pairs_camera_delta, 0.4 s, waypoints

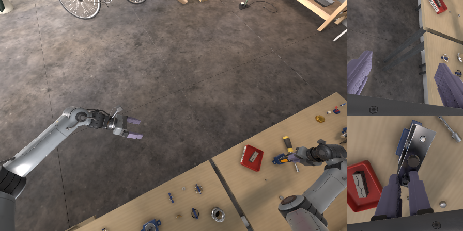R 666 241 791, 0 40 92, 83 50 -23, 16. L -183 70 746, 80 24 54, 28 66 -70, 94. Base. Camera 972, 0 -40 -92

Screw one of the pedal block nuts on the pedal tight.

R: rotation rx=+0.0 ry=-19.9 rz=-44.9 | L: position x=+0 y=+0 z=+1 | base forward=+0 left=+0 turn_left=+0.0
